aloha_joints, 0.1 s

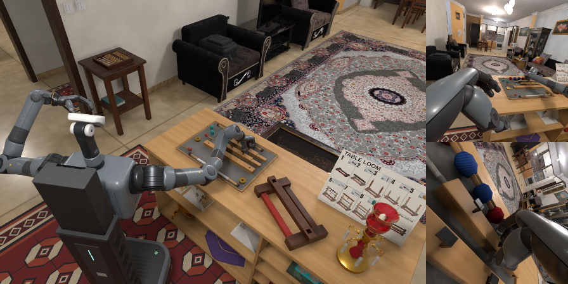R joints 37 49 -18 56 15 -68 27, 641 -625 29, -22 -35 -91, 84 -54 0, 24, tips 16 26 123, 25 67 125, 6 67 124, -13 41 63. L joints 6 72 34 119 130 -78 25, 430 253 360, -23 -72 -66, -88 45 -18, 55, tips 17 -11 124, 27 -83 125, 6 -83 125, -16 -83 121. Torso joints 510. Base. Camera -656 -568 1223, 74 10 -66, 15 -99 2
[0.107, 1.251, 0.599, 2.084, 2.261, -1.358, 0.433, 0.58, 0.017, -0.011, 0.124, 0.027, -0.083, 0.125, 0.006, -0.083, 0.125, -0.016, -0.083, 0.121, 0.640, 0.859, -0.315, 0.978, 0.264, -1.190, 0.472, 0.25, 0.016, 0.026, 0.123, 0.025, 0.067, 0.125, 0.006, 0.067, 0.124, -0.013, 0.041, 0.063, 0.510, 0.000, 0.000, 0.000]

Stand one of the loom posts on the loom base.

[0.108, 1.252, 0.597, 2.084, 2.260, -1.357, 0.434, 0.58, 0.017, -0.011, 0.124, 0.027, -0.083, 0.125, 0.006, -0.083, 0.125, -0.016, -0.084, 0.121, 0.643, 0.859, -0.316, 0.973, 0.264, -1.188, 0.471, 0.10, 0.020, 0.054, 0.114, 0.024, 0.053, 0.121, 0.006, 0.054, 0.119, -0.013, 0.041, 0.060, 0.510, 0.000, 0.000, 0.000]
